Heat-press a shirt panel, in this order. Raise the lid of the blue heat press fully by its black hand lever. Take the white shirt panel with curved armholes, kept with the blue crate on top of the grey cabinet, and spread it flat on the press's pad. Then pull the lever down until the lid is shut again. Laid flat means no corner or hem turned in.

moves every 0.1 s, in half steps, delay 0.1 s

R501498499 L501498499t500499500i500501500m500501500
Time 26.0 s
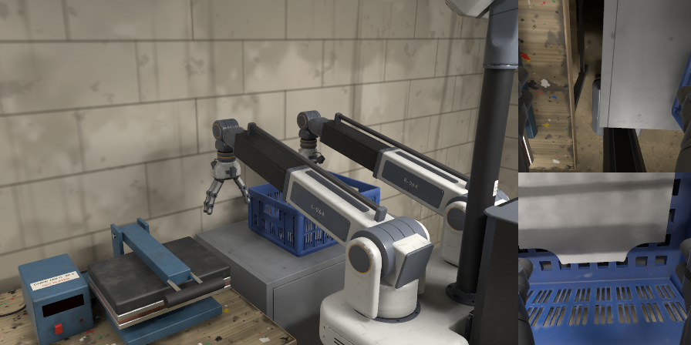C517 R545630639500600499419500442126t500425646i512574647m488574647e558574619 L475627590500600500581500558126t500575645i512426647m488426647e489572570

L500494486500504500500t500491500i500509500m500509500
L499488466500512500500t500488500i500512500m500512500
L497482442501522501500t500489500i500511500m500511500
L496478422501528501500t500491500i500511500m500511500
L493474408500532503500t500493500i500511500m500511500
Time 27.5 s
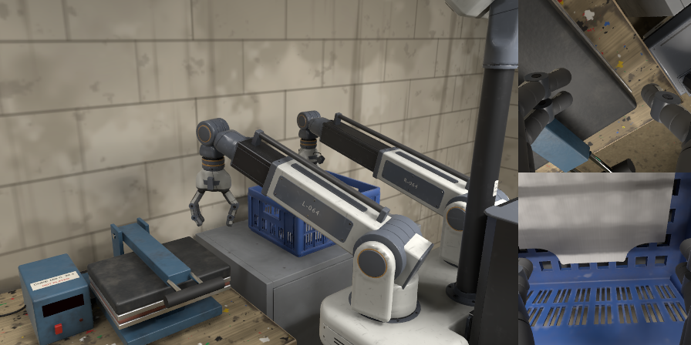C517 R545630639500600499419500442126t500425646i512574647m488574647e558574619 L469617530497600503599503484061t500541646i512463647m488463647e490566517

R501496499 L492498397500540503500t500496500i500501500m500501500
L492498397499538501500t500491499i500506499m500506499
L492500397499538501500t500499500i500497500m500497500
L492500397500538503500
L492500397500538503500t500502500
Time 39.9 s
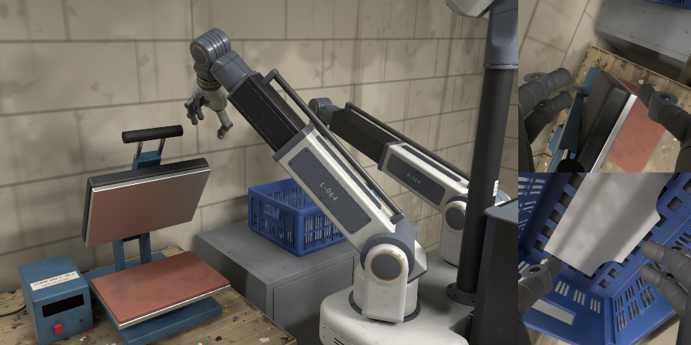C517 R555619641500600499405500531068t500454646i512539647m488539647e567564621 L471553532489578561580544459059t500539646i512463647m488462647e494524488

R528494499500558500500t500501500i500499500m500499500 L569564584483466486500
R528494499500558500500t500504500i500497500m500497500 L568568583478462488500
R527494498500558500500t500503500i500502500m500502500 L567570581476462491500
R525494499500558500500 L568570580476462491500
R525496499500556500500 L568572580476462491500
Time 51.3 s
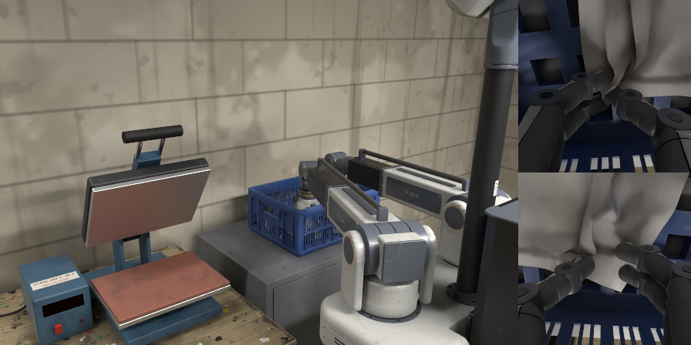C517 R568665634499600503571498570032t500475645i512524647m488525647e580604610 L541667615497600502590502544000t500508645i512499646m488498646e546606589

R500486497
R501486499
R500486500
R500486500
R500486497 L500496497
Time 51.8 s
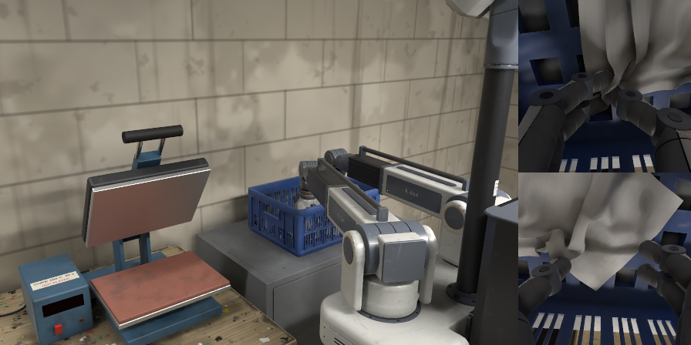C517 R568662635499600503571498570059t500461646i512538647m488538647e580601610 L541667615497600502590502544000t500508645i512499646m488498646e546606589

R500486497
R500486497
R501486499
R501488499
hold
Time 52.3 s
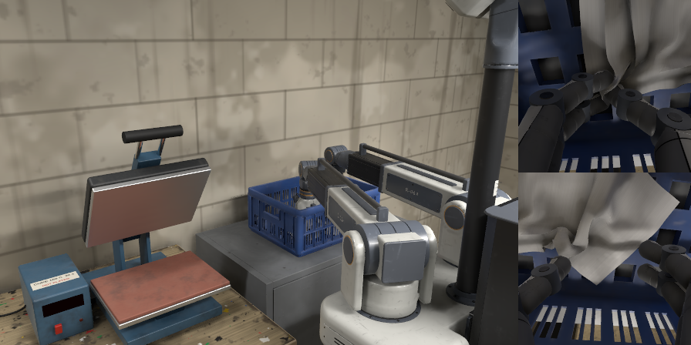C517 R568659634499600503571498570060t500461646i512538647m488538647e580599610 L541667615497600502590502544000t500508645i512500646m488498646e546606588

R500494497
hold
hold
R499498499497508503500
R499500499496518507500
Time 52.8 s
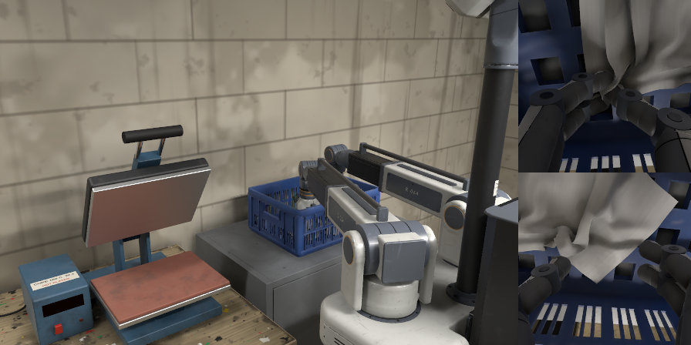C517 R568658634499600503571498570060t500461646i512538647m488538647e580598610 L541667615497600502590502544000t500508645i512500646m488498646e546606588

R497502497493526510500
R498502496492528514500
R497500494491530516500
R497500494492532517500
R496502496492534514500
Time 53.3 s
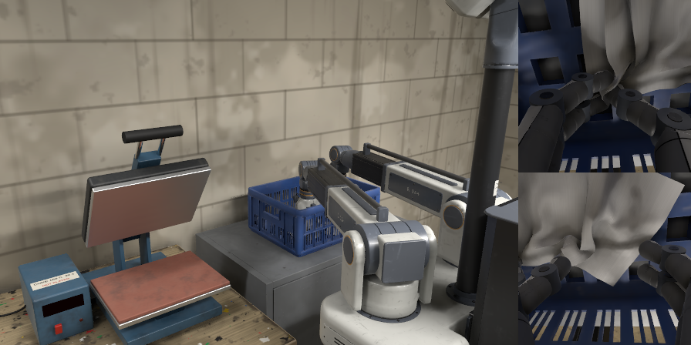C517 R567659634489599498584510553060t500461646i512538647m488538647e584599612 L541667615497600502590502544000t500508645i512500646m488498646e546606588

R496504493492534514500
R493504493492534514500
R494504492493532516500
R488508489493524513500
R484512485496516507500
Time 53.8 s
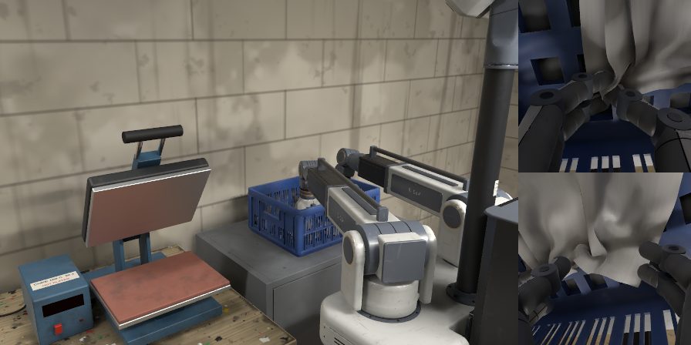C517 R564661633474597497594526522060t500461646i512538647m488538647e589602612 L541667615497600502590502544000t500508645i512500646m488498646e546606588

R483514486499508504500
R488514489
hold
hold
hold
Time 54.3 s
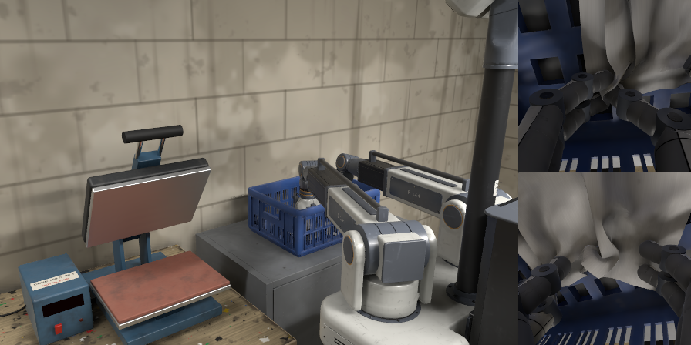C517 R561664630471596497594529517060t500461646i512538647m488538647e589605609 L541667615497600502590502544000t500508645i512500646m488498646e546606588

R500498497
R500500497
R499502499
R499502499
R500502500500498500500
R501504501500494497500
R504504504500490497500
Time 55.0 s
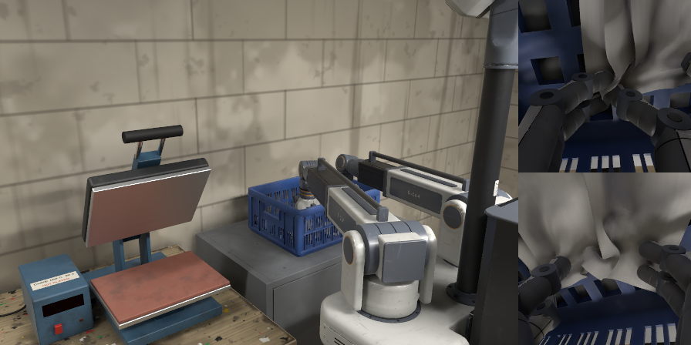C517 R561665630471596497594529517059t500461646i512538647m488537646e589606609 L541667615497600502590502544000t500508645i512500646m488498646e546606588

R507502507501486496500i500501500
R510504512501484496500i500502500m500503501
R512504514503480494500
R512504514503478494500i500503500m500504501
R513504515503476494500m500505501
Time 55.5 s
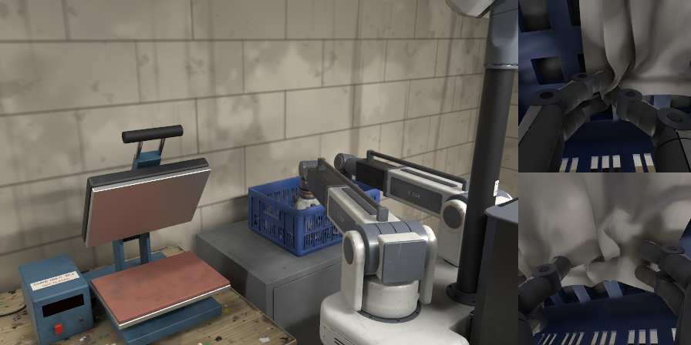C517 R563665632475597495593525527057t500461646i512536646m488535646e587606613 L541667614497600502590502544000t500508645i512500646m488498646e546606588

R516506515503476494500i500503500m500506501
R516506515503476494500
R515506514504476493500i500503501m500507501
R516506515504476493500i500503501m500508501
R516506515504476496500i500503501
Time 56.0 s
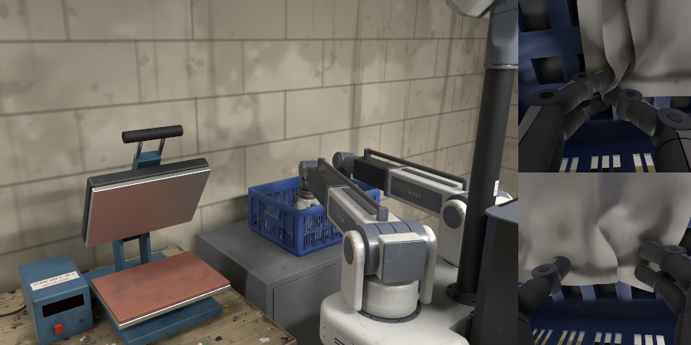C517 R567666637483598493586518548058t500461646i512537646m488535646e586606618 L541667614497600502590502544000t500508645i512500646m488498646e546606588

R516506515504478496500m500508501
R516506512504478496500i500503501
R515506511504480496500m500508502
R515504511503482497500
R512504508501486499500
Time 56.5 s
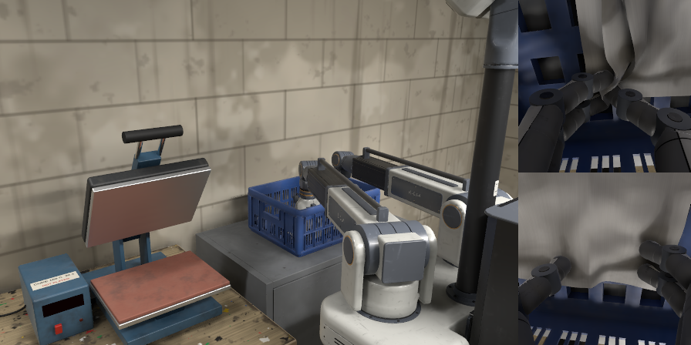C517 R570666640489599494576512564060t500461646i512538647m488538646e586605621 L541667614497600502590502544000t500508645i512500646m488498646e546606588

R509506505500490500500m500506501
R504506501500496500500i500501500
hold
Rm500505501
hold
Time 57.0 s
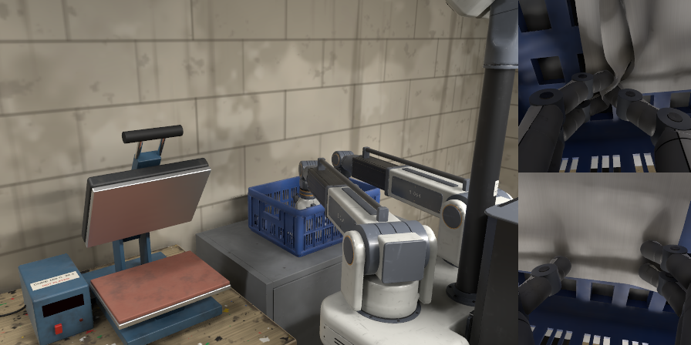C517 R572666641492600495571509570061t500461646i512539647m488539647e586605621 L541667614497600502590502544000t500508645i512500646m488498646e546606588

Ri500500499
R501504499500500500500m500505500
R501506499503500497500
R500506497505500494500i500499500
R498504496510500493500m500504501
R497504494508498494500
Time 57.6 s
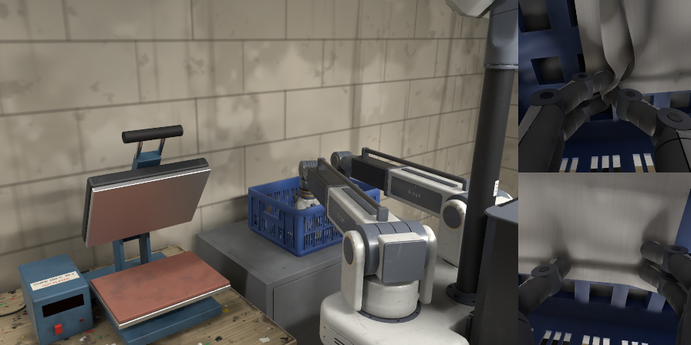C517 R572667642495600497571506570061t500461646i512539646m488539646e585606620 L541667614497600502590502544000t500508645i512500646m488498646e546606588

R498502496505498494500
R499502499503500497500
Rm500501500
hold
Rm500499500
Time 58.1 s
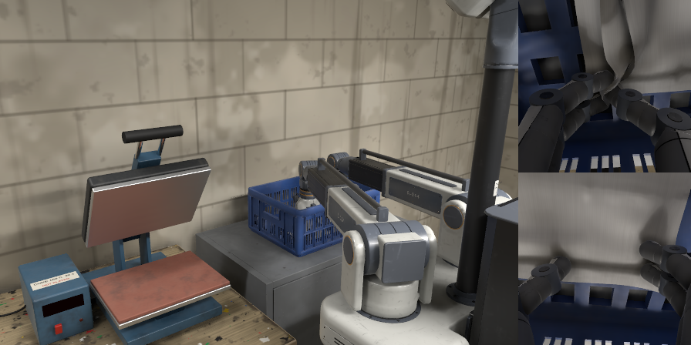C517 R572668641499600502571499570061t500461646i512538646m488541647e582606617 L541667615497600502590502544000t500508645i512500646m488498646e546606588

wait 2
Rt500505500i500495500m500496500
R498502496m500495500
R496502493t500505500i500495500
R494502492t500505500i500495500m500495500
R493502493t500505500i500495500m500495500
R493502493t500505500i500495500m500495500
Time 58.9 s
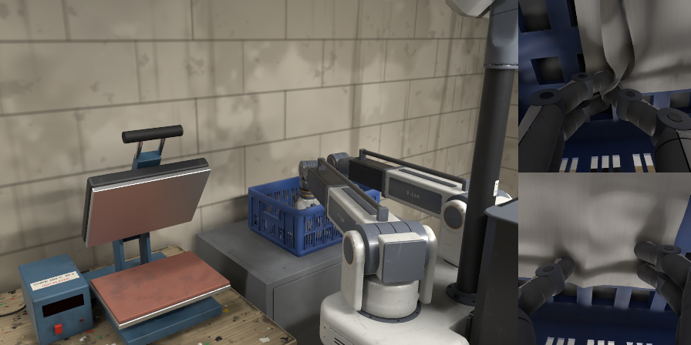C517 R571668641499600502571499571052t500465646i512533647m488537646e582606617 L541667615497600502590502544000t500508645i512500646m488498646e546606588

R494502495t500505500i500495500m500495500
R494502495t500505500i500495500m500495500
R493502493t500505500i500495500m500495500
R493502493t500505500i500495500m500495500
R494502495t500505500i500495500m500495500
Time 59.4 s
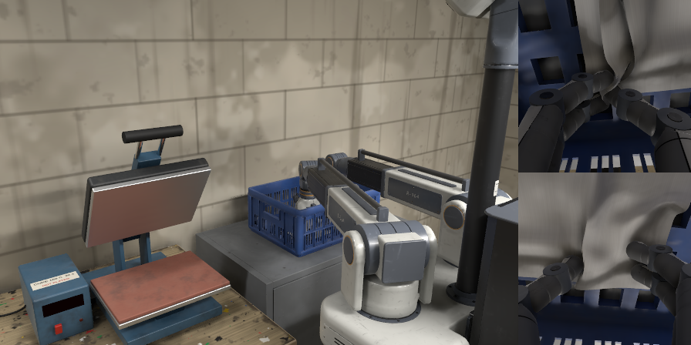C517 R569668640499600502571500571040t500472645i512527647m488532646e581606616 L541667614497600502590502544000t500508645i512500646m488498646e546606588

R494502495t500505500i500495500
R494502492t500505500i500495500m500496500
R494502492t500504500i500495500m500496500
R493502493t500504500i500495500m500496500
R493502493t500504500i500495500m500496500
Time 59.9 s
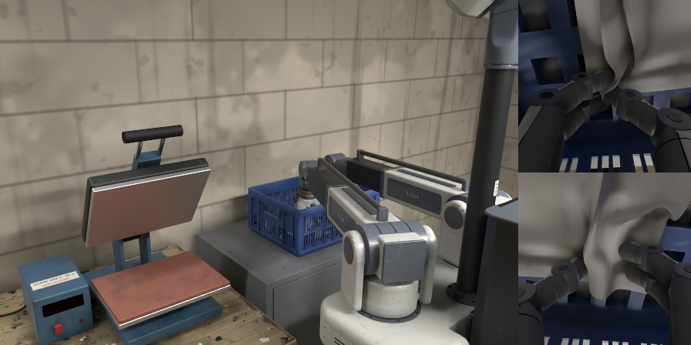C517 R568668638499600502571500571027t500479645i512520647m488526646e579606615 L541667615497600502590502544000t500508645i512500646m488498646e546606588

R493502493t500504501i500495500m500496501
R493502493t500504501i500495500m500496501
R494502495t500504501i500495500m500496501
R496504493t500504500i500495500m500495500
R496504493t500505500i500495500m500495500
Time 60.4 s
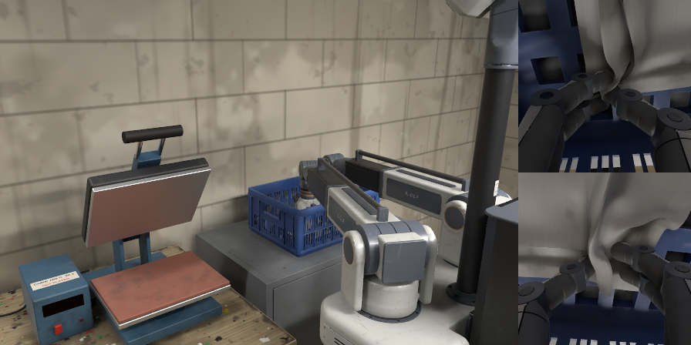C517 R566667637499600502571499571013t500486645i512513647m488520647e578606614 L541667614497600502590502544000t500508645i512500646m488498646e546606588

R496502496t500505500i500495500m500495500
Rt500504500i500495500m500496500
R500502497t500504500i500494500m500496500
Rt500505500i500494499m500496500
Ri500494499m500496500
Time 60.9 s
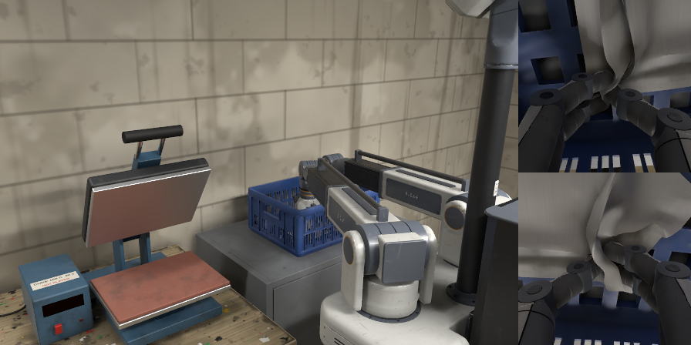C517 R565667637499600502571500571002t500492646i512507647m488514646e577606613 L541667614497600502590502544000t500508645i512500646m488498646e546606588

Rt500500499i500496499m500495500
R501504499t500499499i500498499m500495500
Rm500495500
Rm500495500
Rm500495500
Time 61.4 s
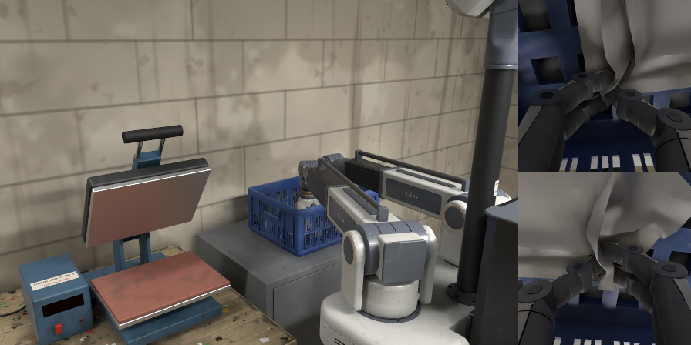C517 R565667637499600502571500571000t500491645i512506647m488508647e578606613 L541667615497600502590502544000t500508645i512500646m488498646e546606588

Rm500495500
Rm500495500
Rt500503499i500497499m500498499
Rt500515493i500487494m500489495
Rt500526485i500479489m500481489
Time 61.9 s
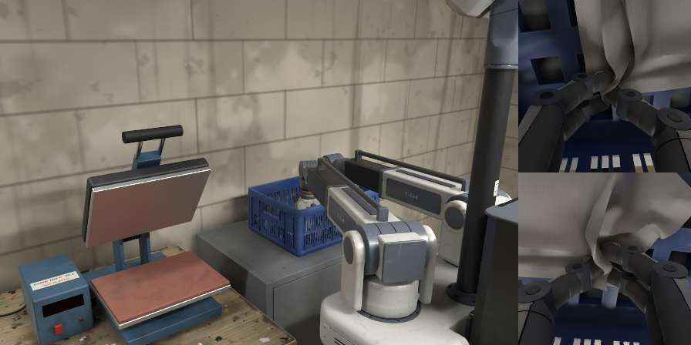C517 R565667637499600502571499571000t500491646i512505647m488504647e578606613 L541667615497600502590502544000t500508645i512500646m488498646e546606588

Rt500531480i500475485m500477486
hold
Rt500529481
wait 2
R501500499
R501498499
L500496500
R501496499
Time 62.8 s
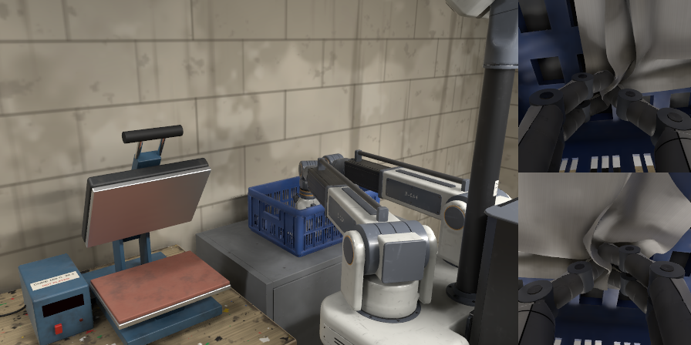C517 R565668637499600502571500571000t500493645i512502646m488503646e578606613 L541667615497600502590502544000t500508645i512500646m488498646e546606588

R501494499 L501496499
R500492497 L500494497
R501486496 L500486497
R501478496i500478487 L500480497
R503474494 L501474499
